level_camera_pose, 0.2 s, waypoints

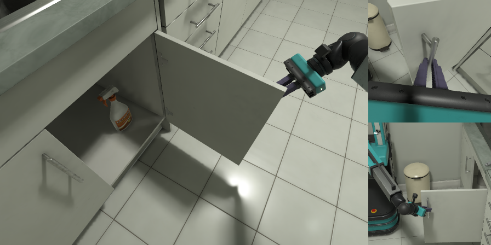R 245 508 407, -76 61 -21, -27 0 96, 12. Camera 1055, 0 84 54, 100 0 0
R561627352424561479473500596012

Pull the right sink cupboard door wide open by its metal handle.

R565627358424561477471500596000
